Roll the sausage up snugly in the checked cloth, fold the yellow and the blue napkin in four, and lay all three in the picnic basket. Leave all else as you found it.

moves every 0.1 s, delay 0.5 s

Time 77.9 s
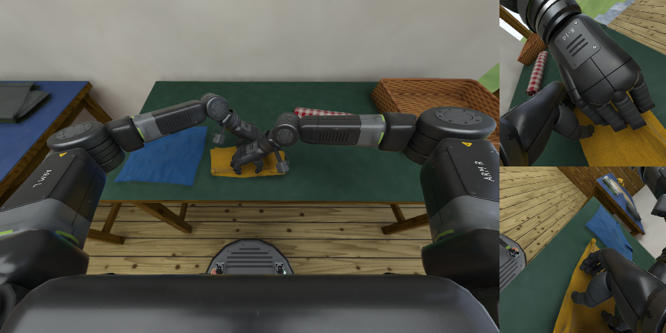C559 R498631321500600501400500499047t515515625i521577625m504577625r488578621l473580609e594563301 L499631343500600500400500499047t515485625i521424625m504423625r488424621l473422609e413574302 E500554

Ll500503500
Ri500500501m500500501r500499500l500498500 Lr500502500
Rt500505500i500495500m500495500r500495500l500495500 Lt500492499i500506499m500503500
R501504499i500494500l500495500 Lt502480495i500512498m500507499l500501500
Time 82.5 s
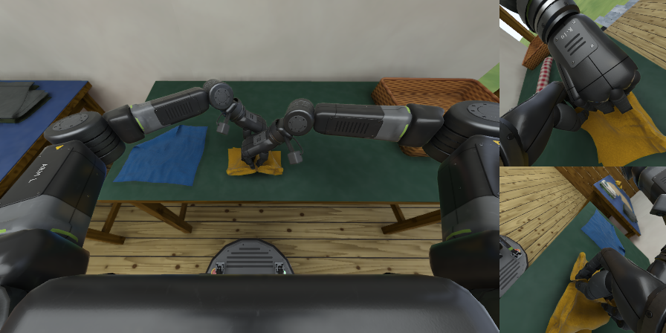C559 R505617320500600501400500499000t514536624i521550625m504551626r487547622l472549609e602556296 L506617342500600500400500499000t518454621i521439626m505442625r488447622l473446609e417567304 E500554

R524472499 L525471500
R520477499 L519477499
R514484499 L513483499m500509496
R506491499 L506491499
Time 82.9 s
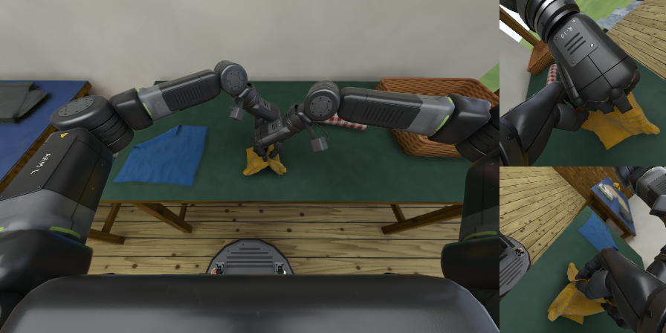C559 R515606320499600501400499499000t514536624i521550625m504551626r487547622l472549609e610551289 L516606342499600500400499499000t518454621i521439626m504443625r488448622l473446609e425560308 E500554

hold
Ri497480490 L499499500
hold
Rm500489495
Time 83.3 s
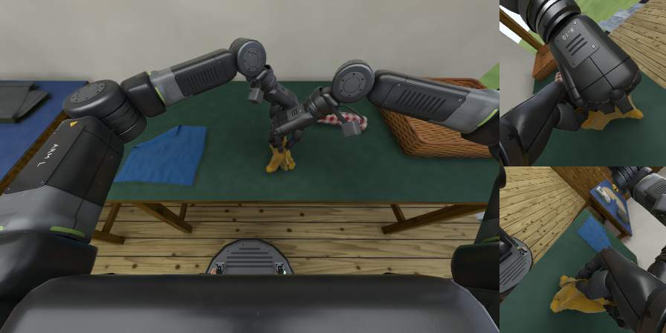C559 R524596320499600501400499499000t514536624i521550625m504551626r487547622l472549609e615548284 L525596342499600500400499499000t517454621i515440626m504444625r488449622l472447609e433555310 E500554

hold
hold
R498499498t505534484 L498499498
hold
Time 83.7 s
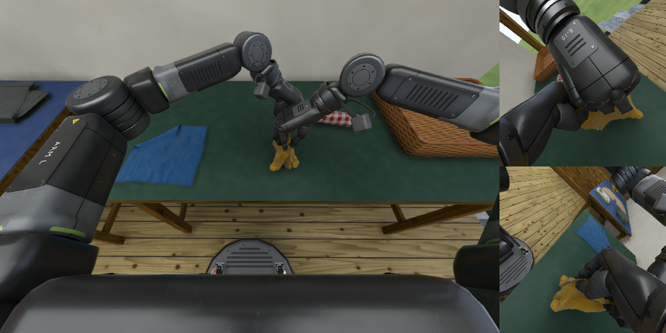C559 R525594320500600500400500499000t514536624i522550626m504551626r487547622l472549609e616548284 L526595342499600500400499499000t517454621i515440626m503445625r488449622l472447609e434555310 E500554

hold
Ri496479490
Rt505534483
hold
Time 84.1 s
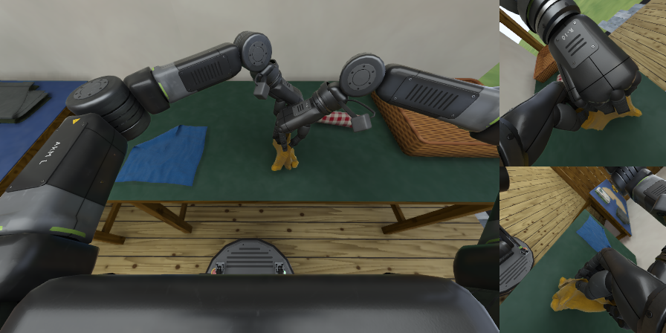C559 R525594320500600500400500499000t514537624i522550626m502551626r488547622l472549609e616548284 L526595342499600500400499499000t517454621i515440626m503445625r488449622l472447609e434555310 E500554

Rt505535483m503489494
hold
hold
hold
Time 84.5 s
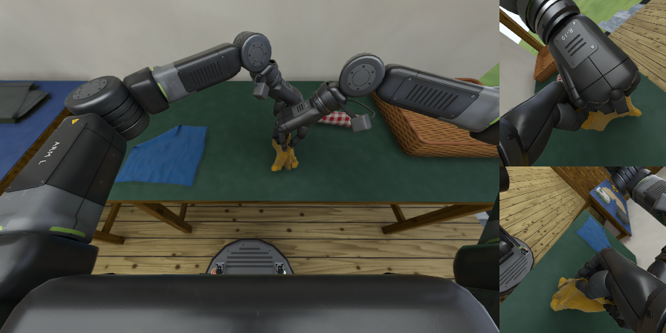C559 R525594320500600500400500499000t514537624i522551626m502551626r488547622l472549609e616548284 L526595342500600500400500499000t517454621i515440626m503445625r488449622l472447609e434555310 E500554

hold
hold
hold
hold
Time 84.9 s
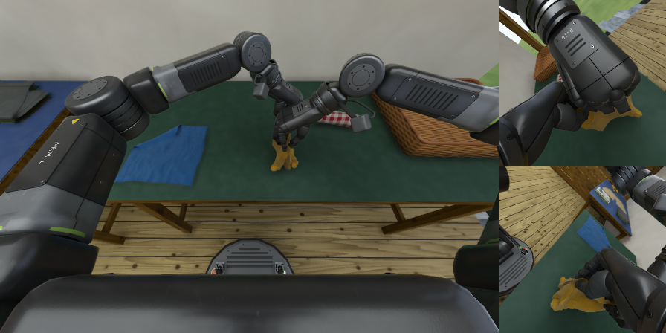C559 R525594320500600500400500499000t515537624i522550626m504551626r488547622l472549609e616548284 L526595342499600500400499499000t517454621i515440626m503445625r488449622l472447609e434555310 E500554

hold
hold
R492502499500501499500e495496505 L492502499500500499500
R484506499500500497500 L484506499500500497500
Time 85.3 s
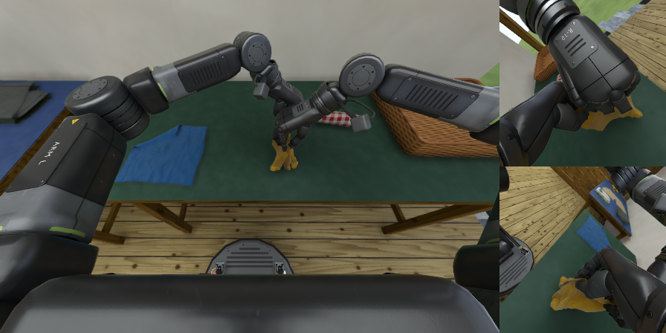C559 R525594320500600500400500499000t515537624i522551626m504551626r488547622l472549609e616548284 L526595342500600500400500499000t517454621i515440626m503445625r488449622l472447609e434555310 E500554

R474510499500500496500 L475510500500500496500e474508495
R469512499500500495500 L470512500500500495500e470512493
R468513499501500495500 L468513500500500495500e468515490
R468513499501500495500 L469513499500500494500e468517488
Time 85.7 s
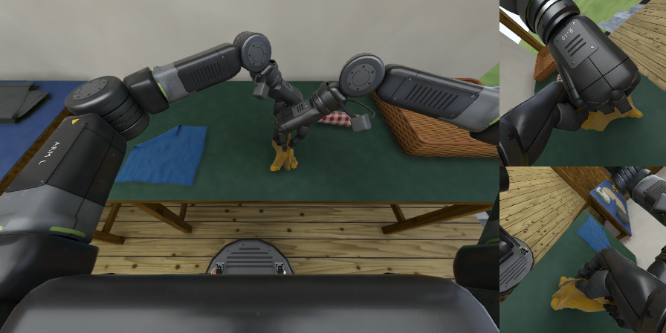C559 R525595320500600500400500499000t515537624i522551626m504551626r488547622l472549609e615547284 L526595342500600500400500499000t517454621i515440626m503445625r488449622l472447609e433555310 E500554

R469514499501500496500 L470514499500500495500
R469515499501500496500 L470515499500500495500
R470518499500500495500 L471517499500500494500
R472520498500500493500 L473520499500500493500
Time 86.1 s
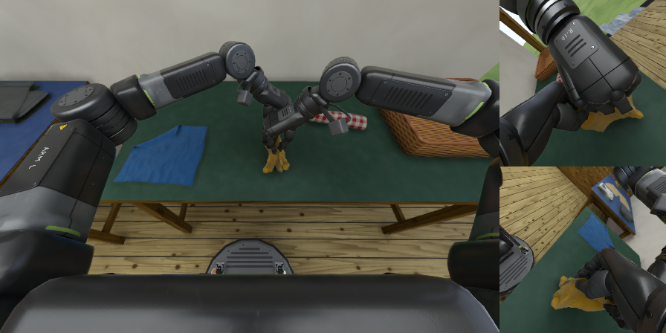C559 R515599320505600500400505499000t515537624i522551626m504551626r488547622l472549609e606546293 L517599342505600500400505499000t517454621i516440626m503445625r488449622l472447609e421560307 E500554

R474521498500500493500e465500516 L474522499500500493500
R475522499501500493500 L475521499500500493500
R475522499501500494500 L476521499501500493500
R475522498501500493500 L476522499500499493500
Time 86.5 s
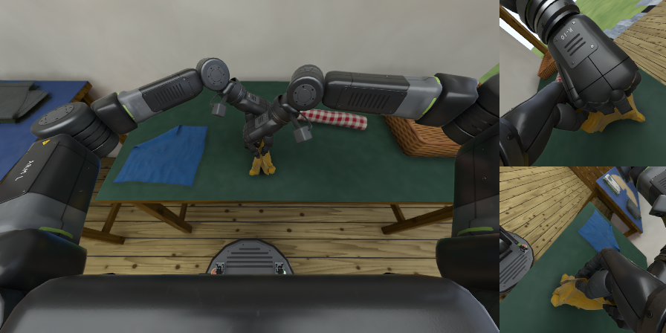C559 R504605320511599501401512499000t515537624i522551626m504551626r488547622l472549609e594547301 L505605342512599500401512499000t517454621i515440626m503445625r488449622l472447609e410567301 E500554

R476521499501500493500 L476522499500499494500
R476521499500500493500 L476521499500500494500
R479519498500501494500 L479519499500500494500
R481515498500500495500 L481515499500500494500e491510488
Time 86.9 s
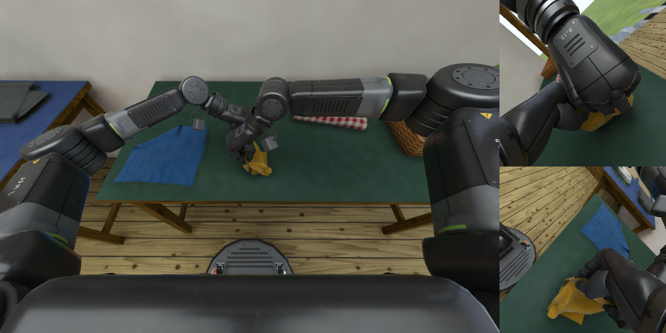C559 R494614320521598501402521499000t515537624i522550626m504551626r488547622l472549609e580548307 L495614342522597500403522499000t518454621i515440626m503445625r488449622l472447609e401576294 E500554

R483511499501500496500 L484511500500500495500
R485509499501500496500 L485509500500500496500
R489507499501500497500e478500501 L488507499500500496500
R492505498500500498500 L491504499
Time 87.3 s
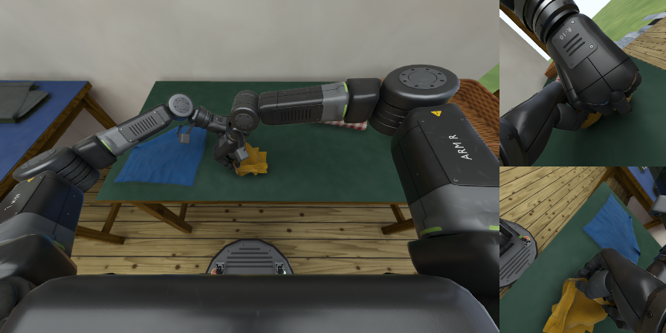C559 R484623320531595501405531499000t515537624i522550626m504551626r488547622l472549609e565551310 L486623342531595500405531499000t518454621i515440626m503445625r488449622l472447609e396583287 E500554

R496501499500500499500 L497502499
hold
hold
hold
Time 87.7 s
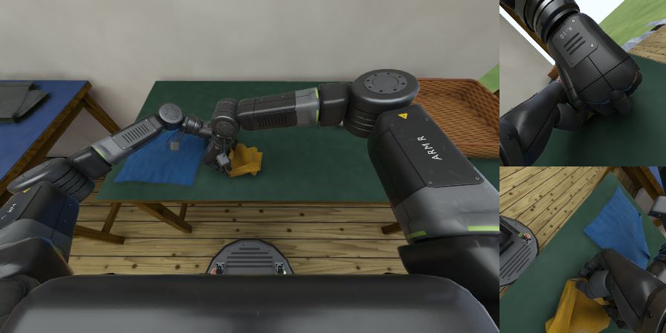C559 R478628320537593501407537499000t515537624i522550626m504551626r488547622l472549609e556553311 L479628342538593500407538499000t518454621i516440626m503445625r488449622l472447609e393585283 E500554

hold
hold
hold
R502499499
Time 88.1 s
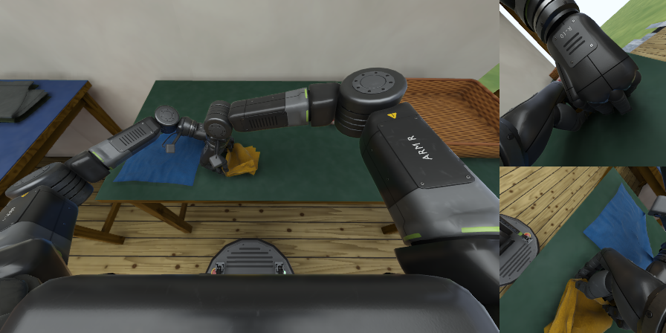C559 R476629320538592501408538499000t515537624i522550626m504551626r488547622l472549609e554552311 L478629342539592500408539499000t518454621i516440626m503445625r488449622l472447609e393586282 E500554

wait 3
Rt504531486i497482492m500491495r500502500l500502500 Lt501481491i504521492m501506497r500499500l500499500
Rt502514494i498497498m500503498r499511501l498509501 Lt499497498i504510496m501498499r499491501l499492501
R501498499t501493499i499514500m500513500r499524502l499520501 Lt497517503i504495499m500487500r500485501l499486501
Rt501485500i500520500m501516500r500517500l500521500 L500498499t496524503i503489499m500486500r500484500l499483500
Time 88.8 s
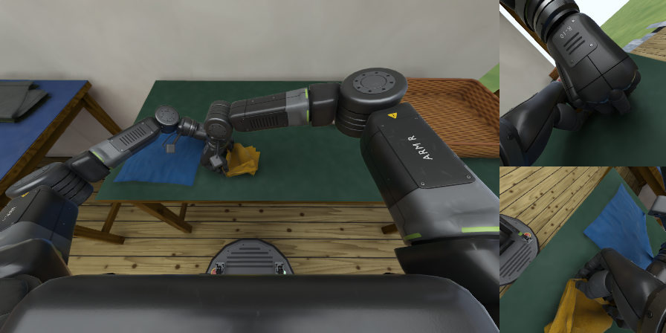C559 R476629320538592501408538499000t515537624i522550626m504551626r488547622l472549609e554552311 L478629342539592500408539499000t518454621i516440626m503445625r488449622l472447609e393586282 E500554

Rt501481501i500521499m501516500r501509499 Lt497525503i503486500m500487501r501490499l501487499
Rt500488501i500511499r501506498l501507499 Lt499513501i501491500r500492499l501492499
Rt500496501i500503500m500505500l501503500 Li500498500m500498500
Rr500504500
Rt500501500l501501500
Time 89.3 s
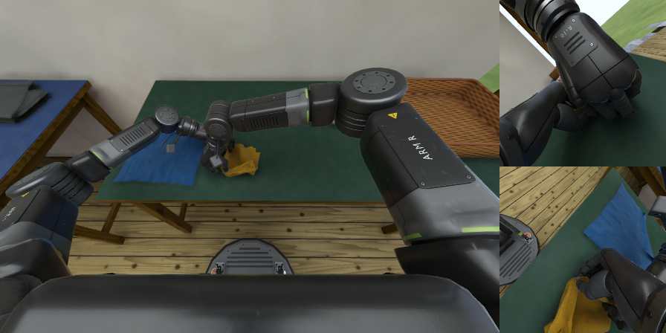C559 R476628320538592501408538499014t515533623i521561626m504562626r487566623l471566610e554552311 L478629342539592500408539499016t516466623i520437625m504434625r487436622l471434610e393586282 E500554

Ri500501500 Lt500504501
hold
R501499499 L501499499
R501492499 L501493499
